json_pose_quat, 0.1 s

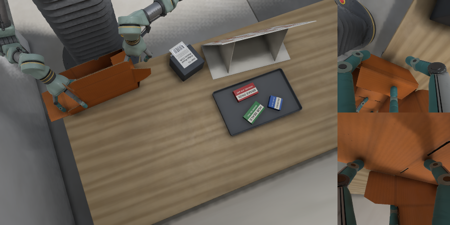R 535 -146 839, 49 32 -81, -13 95 30, 134, tips 0 -74 146, 65 37 146, -65 38 146. L 467 167 898, 3 1 -100, 49 87 2, 92, tips 0 36 147, 54 -31 147, -55 -31 145. Base. Camera 1011 73 1956, -24 12 -96, 37 93 2
{"right": {"position": [0.535, -0.146, 0.839], "rotation": [0.262, -0.021, 0.951, 0.161], "gripper": 0.134, "thumb": [0.000, -0.074, 0.146], "index": [0.065, 0.037, 0.146], "middle": [-0.065, 0.038, 0.146]}, "left": {"position": [0.467, 0.167, 0.898], "rotation": [0.014, 0.256, 0.967, 0.009], "gripper": 0.092, "thumb": [0.000, 0.036, 0.147], "index": [0.054, -0.031, 0.147], "middle": [-0.055, -0.031, 0.145]}, "base": [0.000, 0.000, 0.000]}

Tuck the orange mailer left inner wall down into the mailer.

{"right": {"position": [0.533, -0.144, 0.819], "rotation": [0.266, -0.015, 0.951, 0.158], "gripper": 0.138, "thumb": [0.000, -0.080, 0.145], "index": [0.070, 0.032, 0.146], "middle": [-0.064, 0.038, 0.147]}, "left": {"position": [0.467, 0.170, 0.885], "rotation": [-0.007, 0.252, 0.967, 0.026], "gripper": 0.072, "thumb": [0.000, 0.023, 0.147], "index": [0.058, -0.034, 0.149], "middle": [-0.039, -0.026, 0.146]}, "base": [0.000, 0.000, -0.001]}
